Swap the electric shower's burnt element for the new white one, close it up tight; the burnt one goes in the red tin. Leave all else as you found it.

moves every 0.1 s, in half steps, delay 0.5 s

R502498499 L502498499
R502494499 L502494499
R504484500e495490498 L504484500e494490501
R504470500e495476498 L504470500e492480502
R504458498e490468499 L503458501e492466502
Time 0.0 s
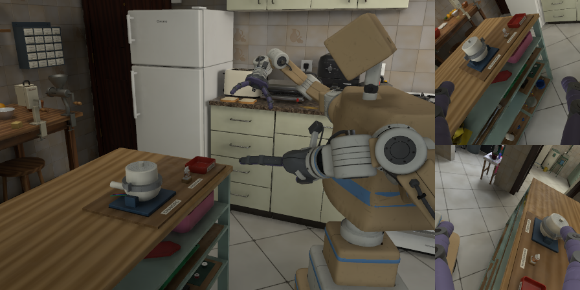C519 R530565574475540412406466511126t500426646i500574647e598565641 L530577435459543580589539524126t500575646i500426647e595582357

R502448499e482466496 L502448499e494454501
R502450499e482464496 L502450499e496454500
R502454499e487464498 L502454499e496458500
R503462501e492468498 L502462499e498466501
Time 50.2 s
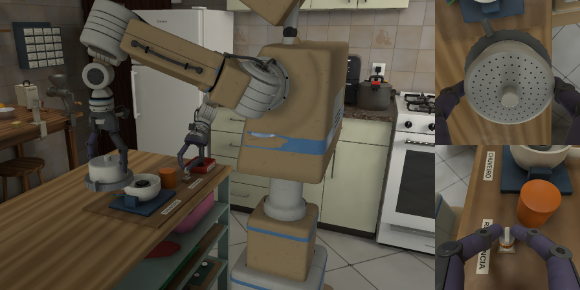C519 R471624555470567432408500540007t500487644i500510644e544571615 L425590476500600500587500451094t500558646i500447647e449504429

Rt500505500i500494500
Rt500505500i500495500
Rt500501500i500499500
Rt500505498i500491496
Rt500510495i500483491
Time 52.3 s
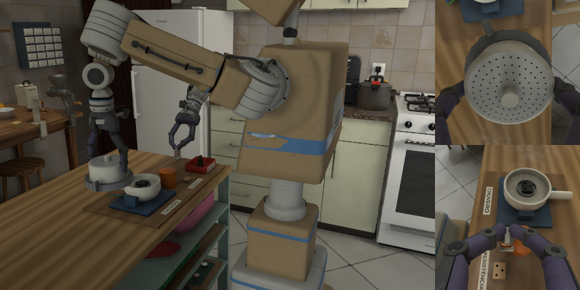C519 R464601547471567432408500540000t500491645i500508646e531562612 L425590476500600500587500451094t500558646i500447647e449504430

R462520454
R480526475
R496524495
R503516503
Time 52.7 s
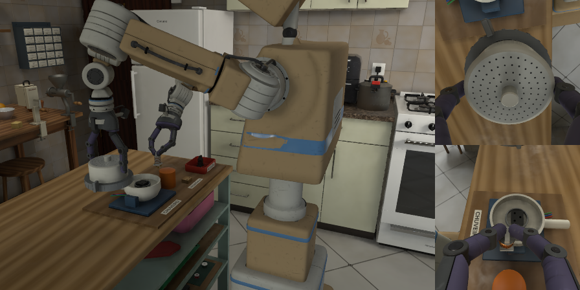C519 R447601528472567431408501539000t500491645i500508646e516559597 L425590476500600500587500451094t500558646i500447647e449504429

hold
R504498501501502502500
hold
hold
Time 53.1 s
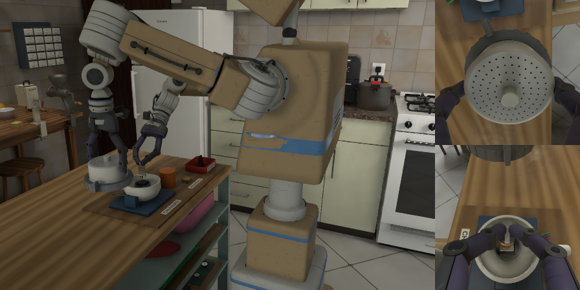C519 R438605517471567432408501539000t500491645i500508646e509557585 L425590475500600500587500451094t500558646i500447647e449504429

hold
hold
R505496502
hold
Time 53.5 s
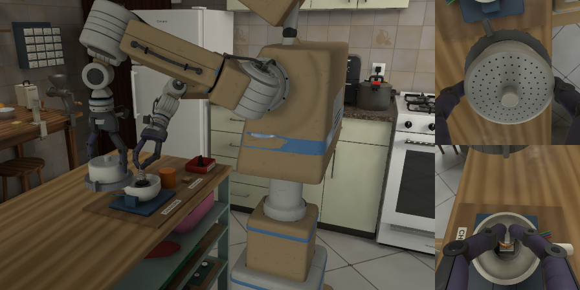C519 R438607518470567432408500540000t500491645i500508646e509558585 L425590475500600500587500451094t500558646i500447647e449504429

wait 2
R504498501
R504500499502502499500
R504502499
R504502499
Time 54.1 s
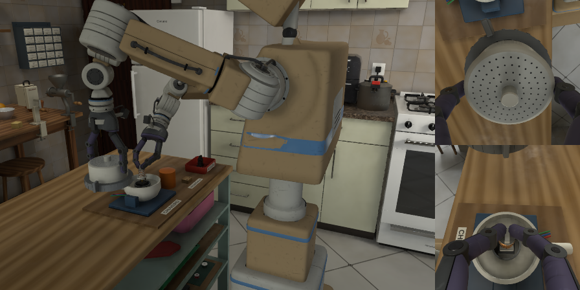C519 R438607518470567432408500540000t500491645i500508646e510558585 L425590475500600500587500451094t500558646i500447647e449504429

R503504501
R504504501
R504502501
R504504501
R504506501
R504506501
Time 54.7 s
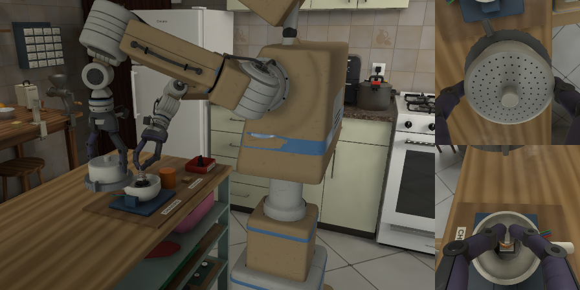C519 R438608517470568433409500541000t500491645i500508646e510559585 L425590475500600500587500451094t500558646i500447647e449504429

hold
R503498501
hold
R504498501
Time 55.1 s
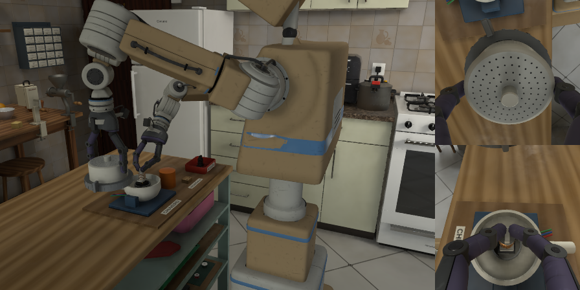C519 R438610517470568433409500541000t500491645i500508646e510559585 L425590475500600500587500451094t500558646i500447647e449504429

hold
Rt500507497i500489495
R504498501499502498500t500500501i500499500
Rt500498500i500502500
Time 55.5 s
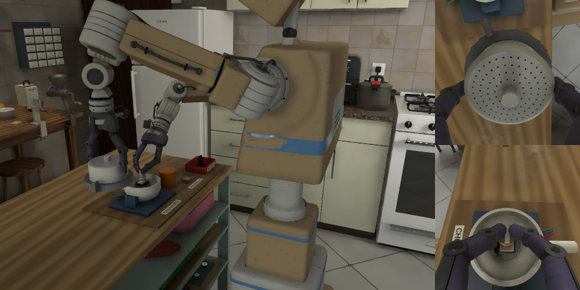C519 R438611518470568433409500541000t500491645i500508646e510560584 L425590475500600500587500451094t500558646i500447647e449504429

R504498501500500500500t500496500i500504500
R505492502t500490499i500511499
R506480504t500477499i500524499
R508464512t500469500i500532500
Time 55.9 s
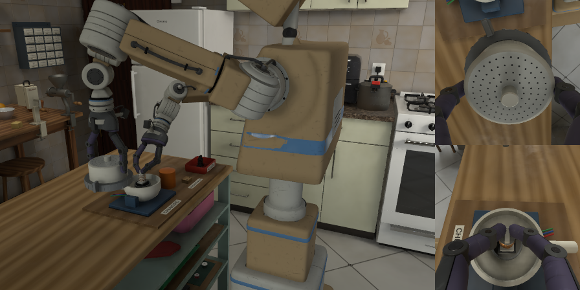C519 R438611517470568433409500541001t500491646i500508646e510560584 L425590475500600500587500451094t500558646i500447647e449504429

R514452522500502500500
R527458541498504501500e521494548
R542476564497508503500e544512569
R550492580495510504500
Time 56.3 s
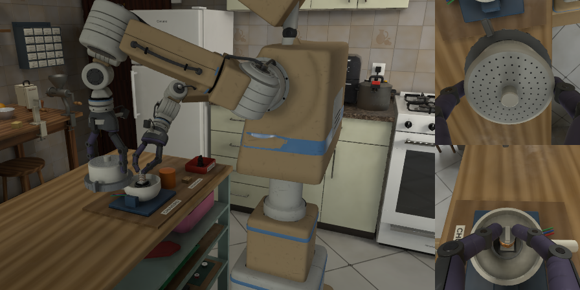C519 R438611518470568433409501542010t500486646i500513646e510560585 L425590475500600500587500451094t500558646i500447647e449504429

R552496586492510503500
R551498584492510503500
R550502580494512502500
R543518567494510502500
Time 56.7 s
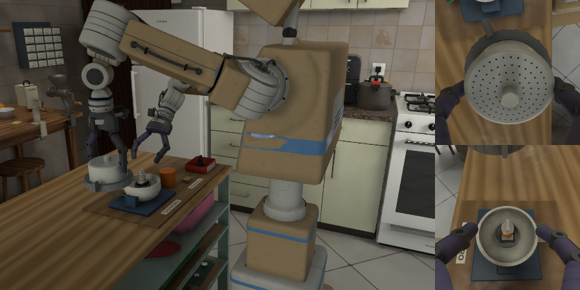C519 R442602525467567434410500544071t500455646i500543646e512558591 L425590475500600500587500451094t500558646i500447647e449504429

R527544541496504501500
R514552521498502501500
R505542509
R503524501
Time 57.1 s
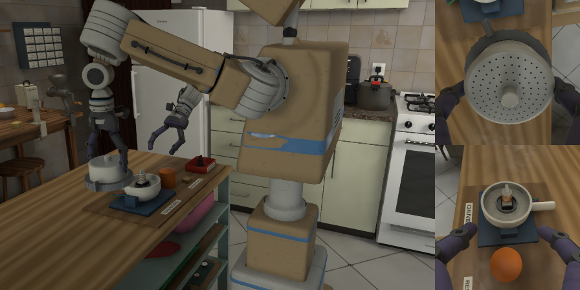C519 R453602543460563434415500552073t500455646i500544646e528564607 L425590476500600500587500451094t500558646i500447647e449504429

R503508497
hold
hold
hold
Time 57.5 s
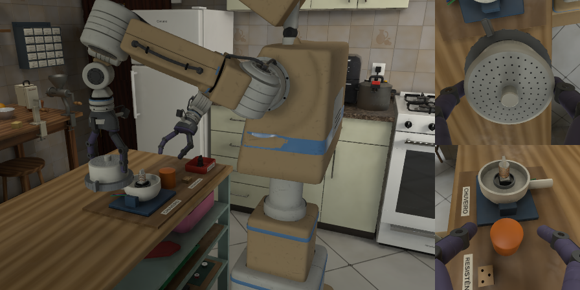C519 R458611552457562434417500555073t500455646i500544646e539569613 L425590476500600500587500451094t500558646i500447647e449504429

hold
R501496497
R499496496
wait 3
R502510495t500503500i500496500
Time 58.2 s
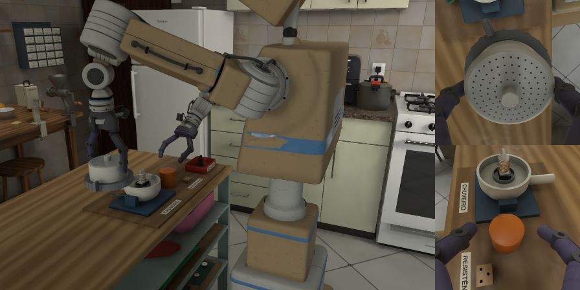C519 R458613552457562434417500555073t500455646i500544646e540571612 L425590476500600500587500451094t500558646i500447647e449504429

R499526492t500508500i500488500
R495544485t500504500i500494500
R491556482t500500501i500501500
R495548485t500497500
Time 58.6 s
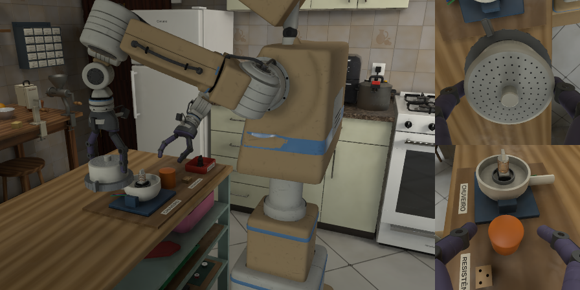C519 R457613551457562434417500555073t500455646i500544646e540571612 L425590476500600500587500451094t500558646i500447647e449504429

R497530491t500498500
R501512496
R501502497
R502498499
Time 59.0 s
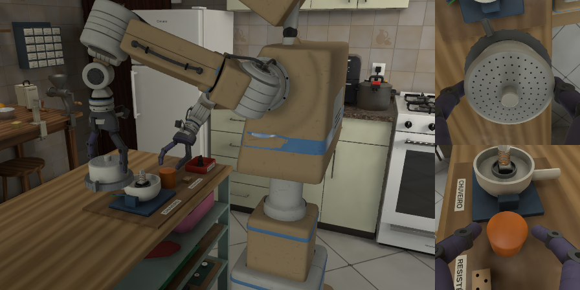C519 R456621549457561434417501555060t500460646i500537646e539573610 L425590476500600500587500451094t500558646i500447647e449504429

hold
hold
hold
Rt500512500i500488500
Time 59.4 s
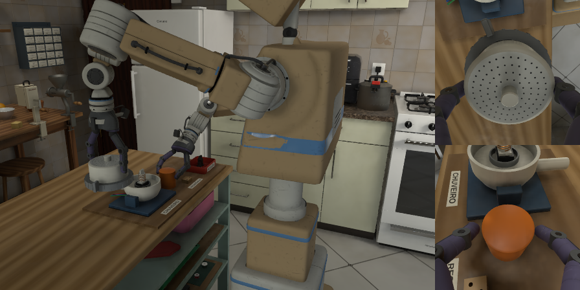C519 R455627547457561434417500555067t500458646i500541646e538576606 L425590476500600500587500451094t500558646i500447647e449504429

hold
Rt500512500i500488500
R502494499t500502499i500497499
R502482499t500506498i500488498
R502464499t500511497i500480495
R504434499t500513497i500479495e492472518
R503408497t500515497i500479495
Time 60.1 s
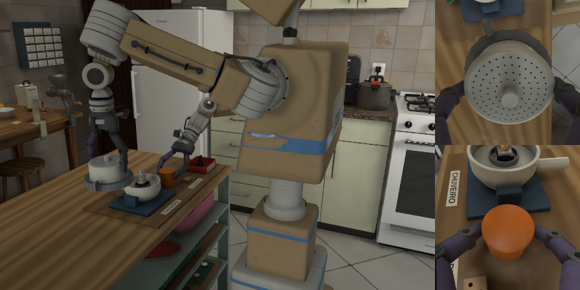C519 R455627547457562434417500555054t500465646i500535647e538576606 L425590476500600500587500451094t500558646i500447647e449504429

R499396492
R491398480
R477416453
R464440428
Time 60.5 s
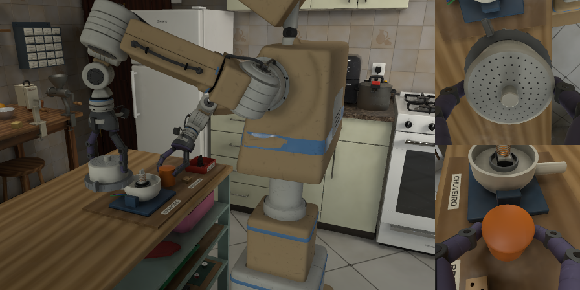C519 R455623547457562434417500555052t500465646i500534647e538575607 L425590476500600500587500451094t500558646i500447647e449504429

R454466414
R450484407
R458506417
R468526433
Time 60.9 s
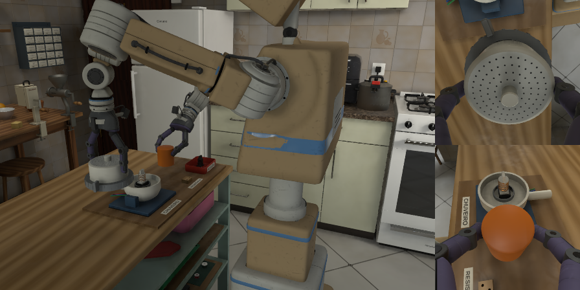C519 R454605546456562435417500556052t500466646i500534646e534567611 L425589476500600500587500451094t500558646i500447647e449504429

R482544462
R496558489
R503554501
R505540502
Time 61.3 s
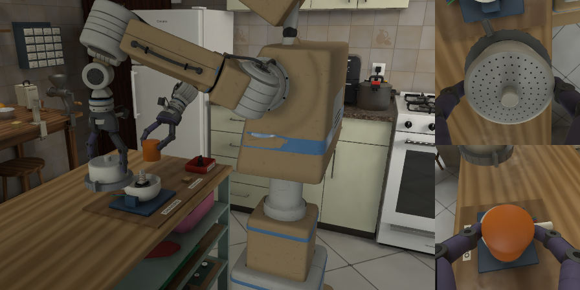C519 R444595528457562434416501555052t500466646i500534646e520563599 L425590476500600500587500451094t500558646i500447647e449504429

R504518501
R503504501
hold
hold
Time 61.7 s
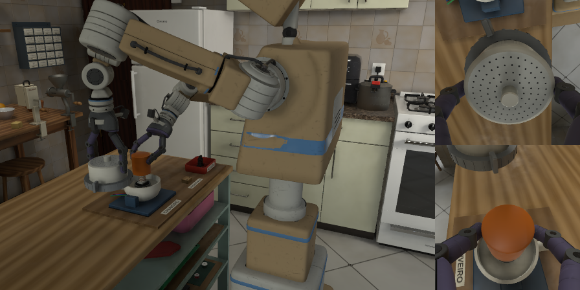C519 R439603518457562434417501555052t500466646i500534646e516566591 L425590475500600500587500451094t500558646i500447647e449504429

hold
hold
R505498502
hold
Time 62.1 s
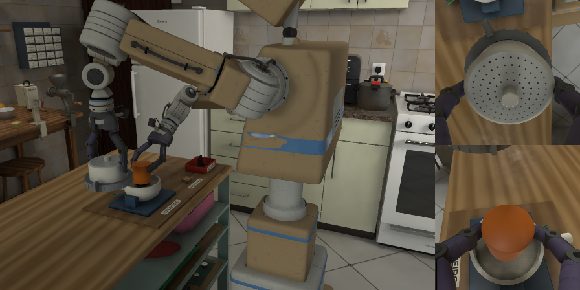C519 R439609519457562434417500555052t500466646i500534646e517569590 L425590475500600500587500451094t500558646i500447647e449504429

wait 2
R503498501
R502502499
R502504499e496494499
R502504499
R502502499
R504502499
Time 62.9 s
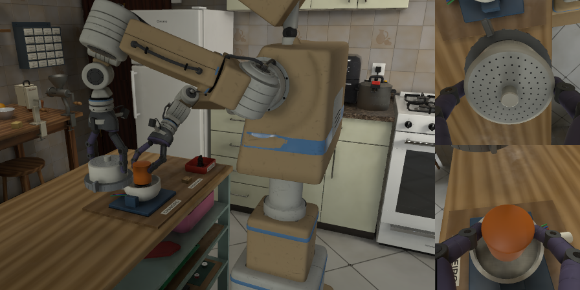C519 R439609519457562434417500555052t500466646i500534646e518569590 L425590475500600500587500451094t500558646i500447647e449504429

R504504501
R504504501
R504504501
R503504501
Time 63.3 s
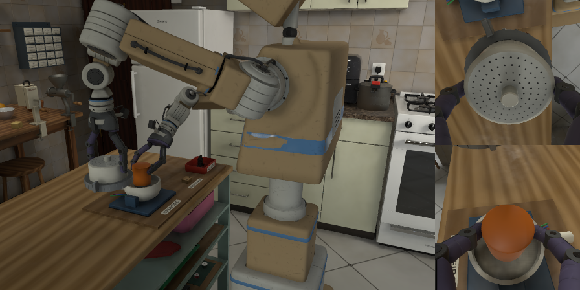C519 R439611519457562434417500555052t500466646i500534646e518569590 L425590475500600500587500451094t500558646i500447647e449504429

R503504501
hold
hold
Rt500511498i500484497
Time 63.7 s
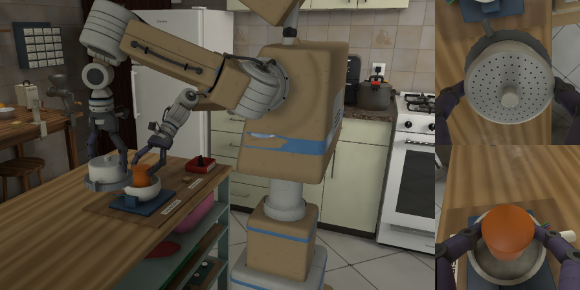C519 R439612519457562434417500555052t500466646i500534646e518569590 L425590475500600500587500451094t500558646i500447647e449504429

Rt500504499i500495499
Rt500499500i500501500
R503496501t500497500i500503500
R506484504t500495500i500505500
R510466509t500484500i500516500
R516446520t500486500i500513500
R522434531t500491500
R533440552500498500500
